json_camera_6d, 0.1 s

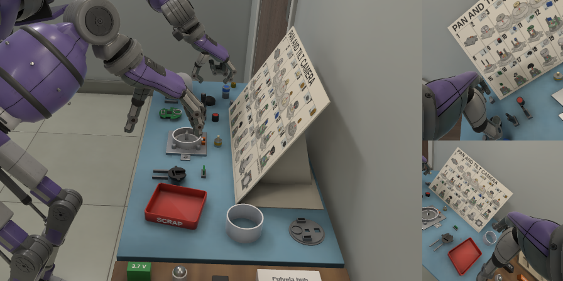R -86 -27 779, -5 83 55, 98 -5 17, 96, tips 15 -12 123, 21 106 124, 4 106 125, -13 107 122. L 5 -164 1234, -7 83 55, -100 -4 -7, 36, tips 15 -12 112, 15 -82 112, 6 -44 74, -10 -40 66. Base. Camera 633, 6 -83 -55
{"right": {"position": [-0.086, -0.027, 0.779], "rotation": [-0.174, -0.552, 0.815, 0.983, -0.053, 0.174], "gripper": 0.096, "thumb": [0.015, -0.012, 0.123], "index": [0.021, 0.106, 0.124], "middle": [0.004, 0.106, 0.125], "ring": [-0.013, 0.107, 0.122]}, "left": {"position": [0.005, -0.164, 1.234], "rotation": [0.038, 0.552, -0.833, -0.997, -0.038, -0.070], "gripper": 0.036, "thumb": [0.015, -0.012, 0.112], "index": [0.015, -0.082, 0.112], "middle": [0.006, -0.044, 0.074], "ring": [-0.010, -0.040, 0.066]}, "base": [0.000, 0.000, 0.000]}

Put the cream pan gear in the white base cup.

{"right": {"position": [-0.086, -0.028, 0.779], "rotation": [-0.174, -0.551, 0.816, 0.983, -0.053, 0.174], "gripper": 0.096, "thumb": [0.015, -0.012, 0.123], "index": [0.021, 0.106, 0.124], "middle": [0.004, 0.106, 0.125], "ring": [-0.013, 0.107, 0.122]}, "left": {"position": [0.025, -0.188, 1.278], "rotation": [0.044, 0.555, -0.830, -0.997, -0.030, -0.072], "gripper": 0.036, "thumb": [0.015, -0.011, 0.111], "index": [0.016, -0.082, 0.112], "middle": [0.006, -0.044, 0.074], "ring": [-0.010, -0.040, 0.065]}, "base": [0.000, 0.000, 0.000]}
